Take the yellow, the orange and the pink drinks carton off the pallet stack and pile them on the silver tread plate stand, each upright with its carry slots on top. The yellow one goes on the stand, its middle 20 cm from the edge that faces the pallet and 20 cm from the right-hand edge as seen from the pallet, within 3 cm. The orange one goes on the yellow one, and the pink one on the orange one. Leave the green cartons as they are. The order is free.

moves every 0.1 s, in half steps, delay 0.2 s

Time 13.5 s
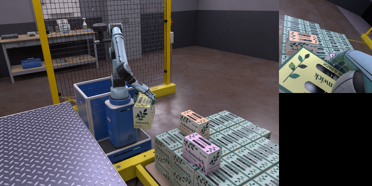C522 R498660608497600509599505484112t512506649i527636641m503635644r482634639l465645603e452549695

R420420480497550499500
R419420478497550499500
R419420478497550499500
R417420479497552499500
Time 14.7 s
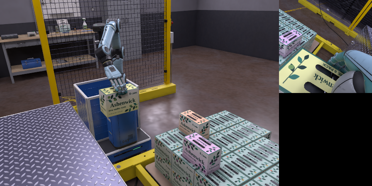C522 R457631598507599510549506413112t511506649i527636641m503635644r482634639l465645603e445542720

R413426479496550502500
R412428477495550503500
R411428475495552503500
R411428475495552504500
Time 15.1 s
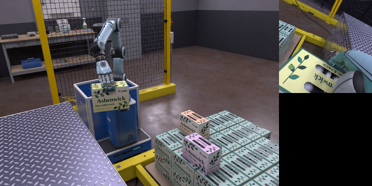C522 R446624595510599509526506404112t511506649i527636641m503635644r482634639l465645603e445542723

R409430476497552504500
R408432477497550504500
R400432476495550504500
R395436474495548504500
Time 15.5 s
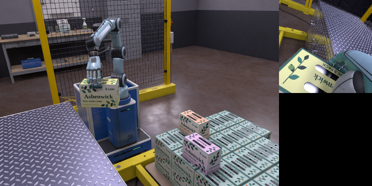C522 R432616591512599506497507400112t511506649i527636641m503635644r482634639l465645603e445541724

R383438471496546506500
R372442467496542506500
R367452465496532506500
R365466466498524505500
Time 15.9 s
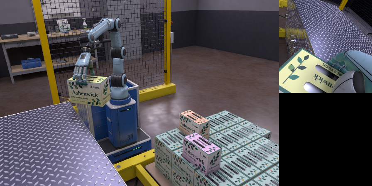C522 R412608587514599503468507405112t511506649i527636641m503635644r482634639l465645603e444541719

R368484467
R369494466
R380502470
R392506473
